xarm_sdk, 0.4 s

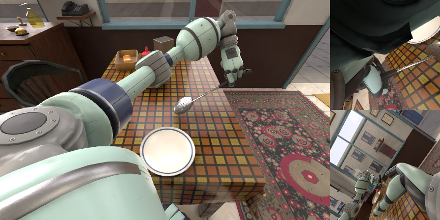R 478 -96 980, -20 98 10, 98 20 5, 96, tips 15 -12 123, 21 106 124, 4 106 125, -13 107 122. L 623 228 939, 23 -22 -95, 72 70 1, 7, tips 18 -32 106, 18 -63 107, 6 -45 62, -10 -43 56. Camera 105 60 1258, 50 52 -69, 72 -70 -1
right.set_servo_cartesian([477.9, -96.4, 980.1, 26.3, -83.9, -104.9])
right.set_gripper_position(850)
right.move_thumb(14.9, -12.0, 123.1)
right.move_index(21.1, 105.6, 124.2)
right.move_middle(3.9, 106.3, 125.3)
right.move_ring(-12.6, 106.7, 121.6)
left.set_servo_cartesian([623.1, 228.0, 939.4, 179.2, 18.4, 133.8])
left.set_gripper_position(63)
left.move_thumb(17.8, -31.5, 106.0)
left.move_index(17.8, -62.6, 107.4)
left.move_middle(6.1, -44.8, 62.2)
left.move_ring(-10.1, -43.0, 55.8)

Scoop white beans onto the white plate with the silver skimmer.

right.set_servo_cartesian([478.1, -96.5, 979.9, 26.5, -83.8, -105.1])
left.set_servo_cartesian([622.6, 227.9, 951.6, 179.3, 18.2, 133.8])
left.set_gripper_position(0)
left.move_thumb(18.8, -41.4, 101.8)
left.move_index(19.4, -52.9, 102.9)
left.move_middle(6.1, -44.8, 63.0)
